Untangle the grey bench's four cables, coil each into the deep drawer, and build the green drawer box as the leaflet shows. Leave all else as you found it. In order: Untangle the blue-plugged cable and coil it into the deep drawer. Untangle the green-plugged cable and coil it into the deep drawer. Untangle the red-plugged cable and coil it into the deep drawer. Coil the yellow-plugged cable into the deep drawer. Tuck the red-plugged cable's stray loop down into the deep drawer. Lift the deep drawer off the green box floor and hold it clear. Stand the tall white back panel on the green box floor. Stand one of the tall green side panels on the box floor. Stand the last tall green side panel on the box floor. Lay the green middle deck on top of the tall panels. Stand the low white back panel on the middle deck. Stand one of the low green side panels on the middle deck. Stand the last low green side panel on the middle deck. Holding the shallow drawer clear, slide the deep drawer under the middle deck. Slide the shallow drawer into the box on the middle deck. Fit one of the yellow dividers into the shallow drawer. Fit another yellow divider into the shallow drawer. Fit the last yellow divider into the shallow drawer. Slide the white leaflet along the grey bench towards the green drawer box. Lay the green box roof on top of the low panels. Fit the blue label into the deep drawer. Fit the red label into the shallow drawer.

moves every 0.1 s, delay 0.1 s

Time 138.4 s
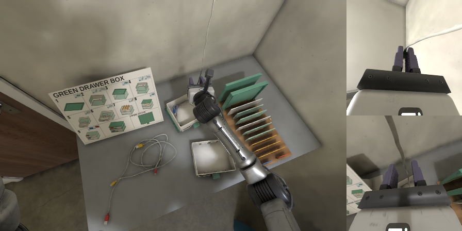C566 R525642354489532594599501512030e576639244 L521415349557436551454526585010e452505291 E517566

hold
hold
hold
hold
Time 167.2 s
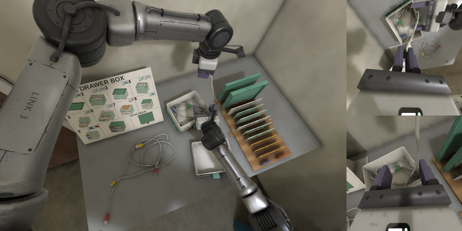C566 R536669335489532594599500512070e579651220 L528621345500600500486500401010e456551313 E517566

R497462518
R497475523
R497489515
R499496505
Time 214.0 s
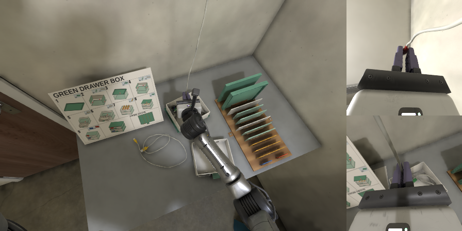C566 R514653343489532594599500512003e566648233 L513403340555433550454525585011e446494280 E517566

hold
hold
hold
hold
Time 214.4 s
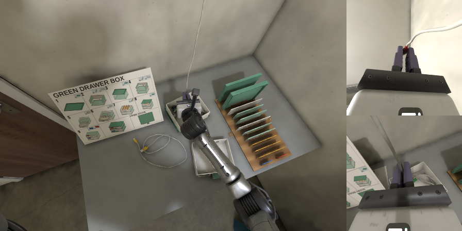C566 R514653343489532594599500512004e566648233 L513403340555433550454525585011e446494280 E517566

R505509504e497502498 L503504504
R510519509 L505509508
R512524512 L507512510
R513524513 L507513511499500500500
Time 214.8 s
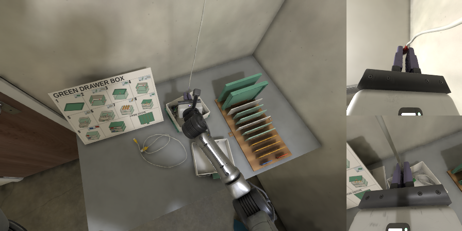C566 R516657345489532594599500512004e565649233 L514405342555433550454525585011e447496282 E517566

R514525513 L508513511
R514526512 L507512511
R512525511 L506509510500501500500
R509522509 L505505508
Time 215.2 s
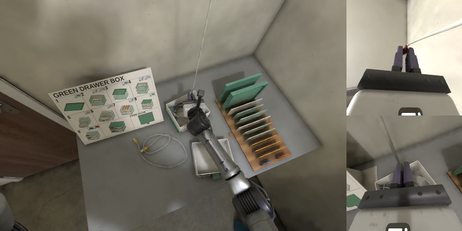C566 R522667351489531594599500512004e565648235 L518411347555434551454526585011e448501288 E517566

R506516505 L502500503501500500500
hold
hold
L500495500
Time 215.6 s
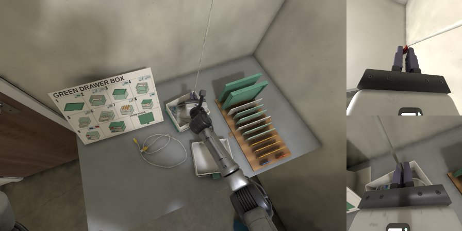C566 R524672354489531594599500512004e563647236 L519414349557435551453525585011e448501288 E517566

hold
hold
hold
L501499501500500499500
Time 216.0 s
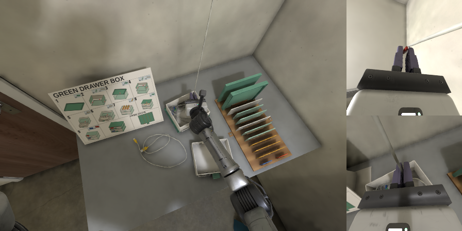C566 R524672354489531594599500512004e563647236 L519413349557435550454525585003e448501288 E517566

hold
hold
hold
hold
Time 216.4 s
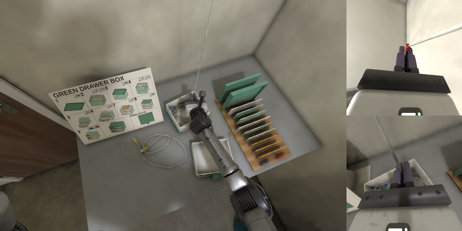C566 R524673353489531594599500512004e563648236 L519413349556434550454526585005e449501288 E517566

hold
hold
hold
hold
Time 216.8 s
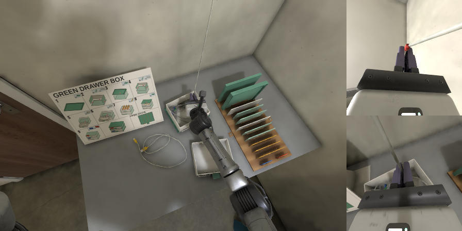C566 R524673353489531594599500512004e563648236 L519413349556434550454526585005e449501288 E517566

hold
hold
hold
hold
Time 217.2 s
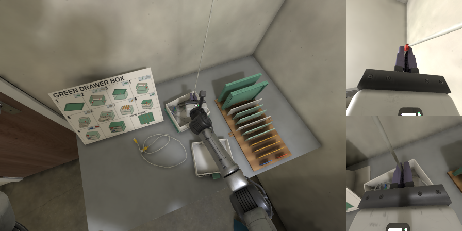C566 R524673353489531594599500512004e563648236 L519413349556434550454526585005e449501288 E517566

hold
hold
hold
hold
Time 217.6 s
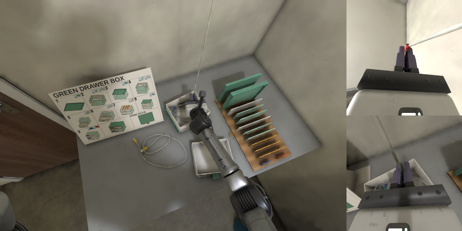C566 R524673353489531594599500512004e563648236 L519413349556434550454526585005e449501288 E517566

R500501499500500500521
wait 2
R500500500
hold
L501500500
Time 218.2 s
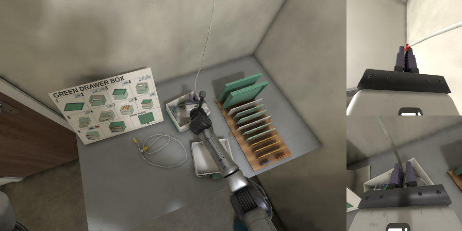C566 R524674353489532594599500512016e563648236 L519413349556434550454526585005e449501288 E517566

R500499500500500500520
R500489501 L501501500
R500474502 L500503500
R500461503
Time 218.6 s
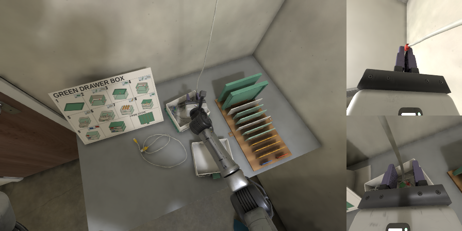C566 R524672353489532594599500512042e564647236 L519413349556434550454526585005e450501288 E517566

R500453503e516489510
R500456502
R499464502
R499478502
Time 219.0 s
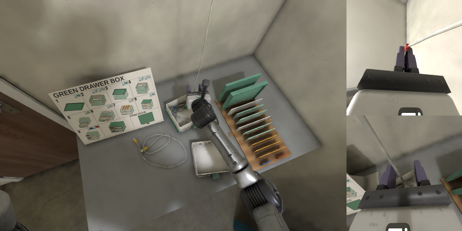C566 R524653354489532594599500512044e571643240 L519414349556434550454526585005e449502289 E517566

hold
R500499500
R500500500500500500460
R500500500500500500460
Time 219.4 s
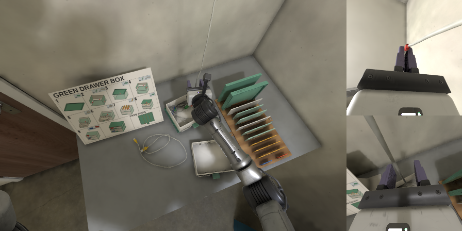C566 R524648355489532594599500512044e573641242 L519414349556434550454526585005e449502289 E517566

R500500500500500500460
hold
R500500500500500500460
hold
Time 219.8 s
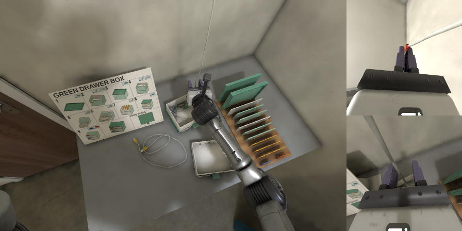C566 R524648355489532594599500512032e573641242 L519414349556434550454526585005e449502289 E517566

hold
hold
hold
hold
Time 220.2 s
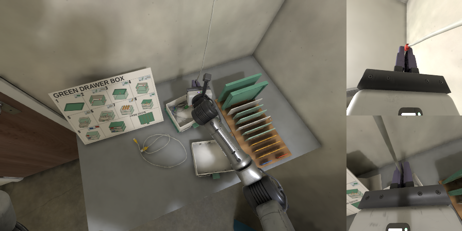C566 R524648355489532594599500512003e573641242 L519414349556434550454526585005e449502289 E517566

hold
hold
hold
R499502500501500499500 L500502499498500502500
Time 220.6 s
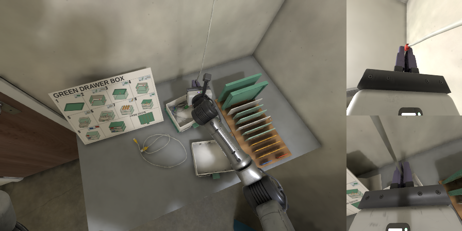C566 R524648355489532594599500512003e573641242 L519414349556434550454526585005e449502289 E517566

R497504500502500496500 L500504500496500505500
R496505500503500495500 L500506501495501507500
R496506501503500494500 L495505503494500506500e489480478
R496507501504500493500 L490505504493498505500e488490489
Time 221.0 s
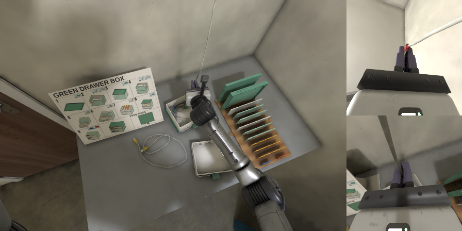C566 R523649355490530595599495512003e571642242 L520415349560440553453527584005e446497284 E517566

R494508500504500493500 L492508502494499506500e487500501
R493509500504500492500 L496509501494501507500e489503505
R493511501505500491500 L495511501493501507500e489503504
R490515501507500488500 L491515502492500509500e484502503
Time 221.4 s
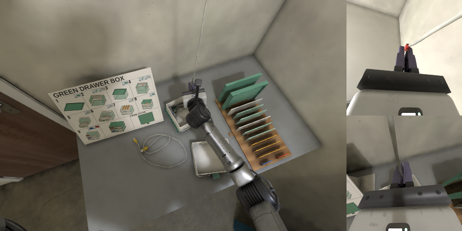C566 R521652355493525597598484511003e567643241 L516418350565451559449530581005e441495283 E517566

R484519498507500489500 L488519501491500511500
R480522495503500495500 L484520498490500512500
R480523494498501503500 L483520496489500512500
R481524493495500509500 L483520495489500512500
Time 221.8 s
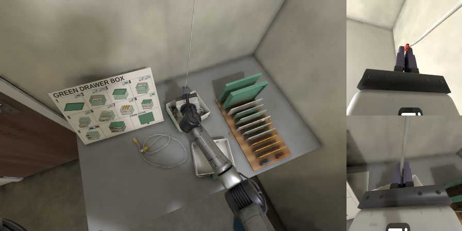C566 R514660354496518598595470509003e558647239 L511426350571470564444533576005e432496284 E517566

R481526493493500513500 L484522495489501511500
R483528493491500514500 L485524496490501511500
R484527493492500514500 L487522497490500512500
R488523494493500512500 L491518498489499512500
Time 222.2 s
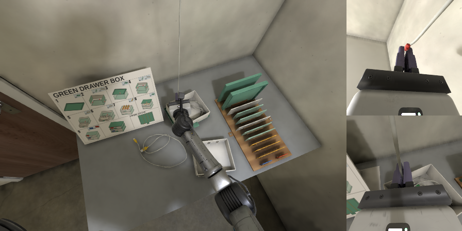C566 R506670352492526596599487511003e550648237 L504436348574493567439534572005e423497283 E517566

R492516496495500508522 L495512499491500510500e505495495
R498509499 L498505500495500505500
hold
L500499500
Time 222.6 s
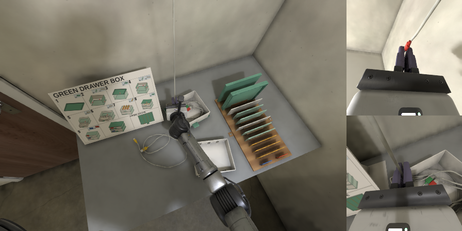C566 R502677350489531594599500512006e547649236 L501442348574511566434534567005e423496282 E517566

hold
hold
R500498495500500500540
R500491486500500500540
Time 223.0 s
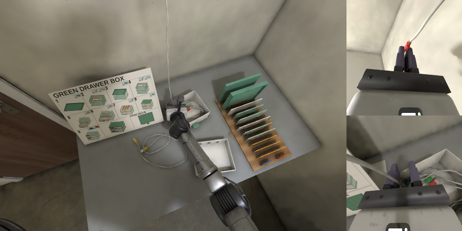C566 R502677350489532594599500512025e547649236 L501442348574511567434534567005e423496282 E517566

R500481481501500501540
R500468487501500500540e513504492
R499458497500500500533
R499456507
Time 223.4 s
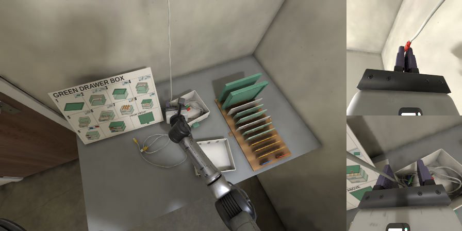C566 R502669344489532594599500512061e552651232 L501442348574511567434534567005e423496282 E517566

R499461513500500500480
R498473517
R497484516
R499493509
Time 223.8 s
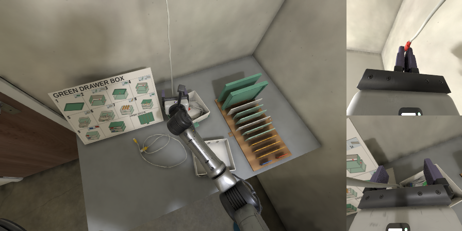C566 R501653348489532594599500512085e555647239 L501442348574511567434534567005e423496282 E517566

hold
hold
R500500500500500500460
R500500500500500500460
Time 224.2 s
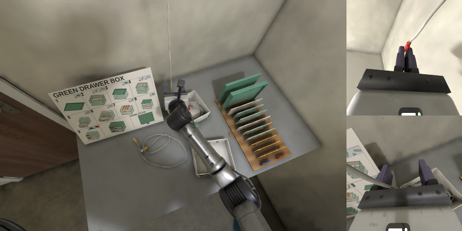C566 R501651350489532594599500512059e554645242 L501442348574511567434534567005e423496282 E517566

R500500500500500500460
R500500500500500500460
hold
hold
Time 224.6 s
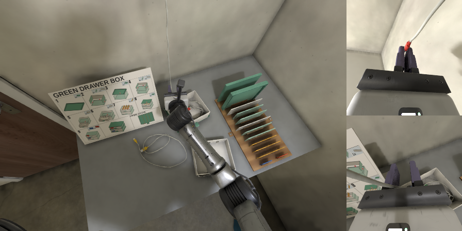C566 R501651351489532594599500512023e554645242 L501442348574511567434534567005e423496282 E517566

hold
hold
hold
hold
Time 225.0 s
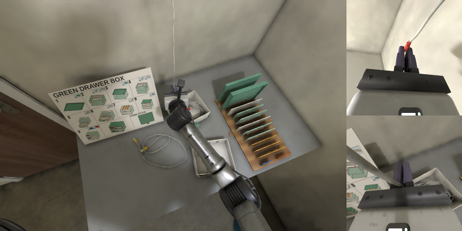C566 R501651351489532594599500512003e554645242 L501442348574511567434534567005e423496282 E517566

hold
hold
hold
hold
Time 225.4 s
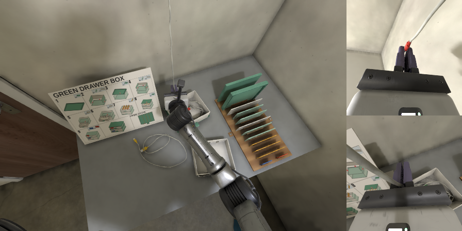C566 R501651351489532594599500512003e554645242 L501442348574511567434534567005e423496282 E517566

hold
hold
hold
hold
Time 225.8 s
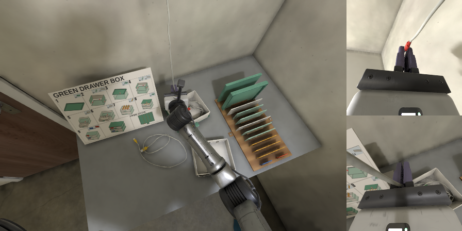C566 R501651351489532594599500512003e554645242 L501442348574511567434534567005e423496282 E517566

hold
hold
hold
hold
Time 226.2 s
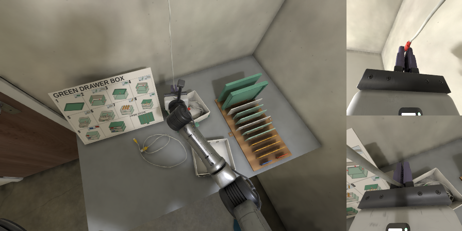C566 R501651351489532594599500512003e554645242 L501442348574511567434534567005e423496282 E517566

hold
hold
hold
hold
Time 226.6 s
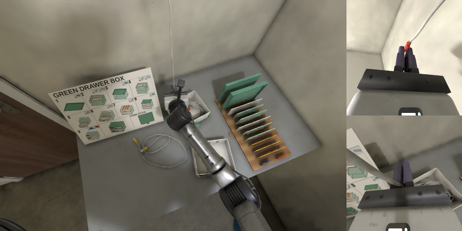C566 R501651351489532594599500512003e554645242 L501442348574511567434534567005e423496282 E517566

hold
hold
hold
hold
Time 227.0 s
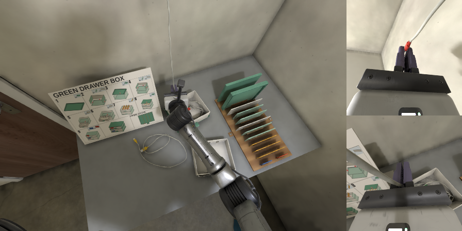C566 R501651351489532594599500512003e554645242 L501442348574511567434534567005e423496282 E517566

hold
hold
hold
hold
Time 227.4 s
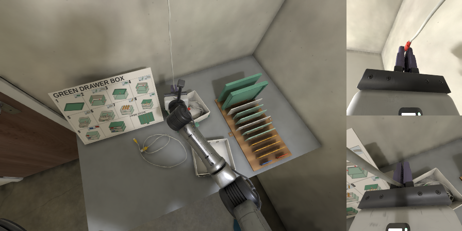C566 R501651351489532594599500512003e554645242 L501442348574511567434534567005e423496282 E517566

E501497
E503482
E506456
E509423
